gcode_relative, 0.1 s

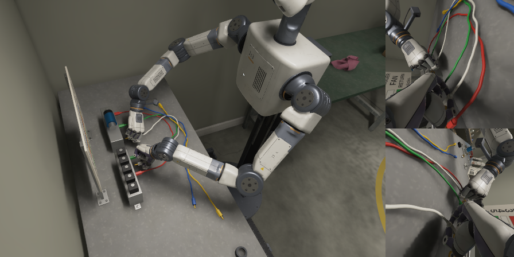R 600 -156 36, 51 3 -86, -6 100 0, 2, tips 18 35 106, 18 58 107, 7 45 63, -11 43 55, -22 42 51. L 596 -4 38, 52 9 -85, 0 99 11, 2, tips 18 -35 106, 18 -58 107, 6 -45 63, -10 -43 56, -22 -42 51. Base. Camera 716 612 1026, -32 -56 -76, -91 40 9

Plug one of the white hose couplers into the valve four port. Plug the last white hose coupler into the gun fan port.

T1 G91 G1 X0.0 Y0.0 Z0.0 A0.0 B-0.2 C0.1 S0.0
T1 M100 (thumb) -0.6 -3.5 2.0
T1 M100 (index) -0.8 2.5 2.0
T1 M100 (little) -0.4 1.2 -0.8
T2 G91 G1 X0.0 Y0.0 Z0.0 A0.0 B0.0 C0.0 S0.0
T2 M100 (thumb) -1.0 4.5 3.0
T2 M100 (index) -1.0 -4.0 3.0
T2 M100 (middle) 0.0 0.0 -0.9
T2 M100 (ring) 0.4 -1.0 -1.1
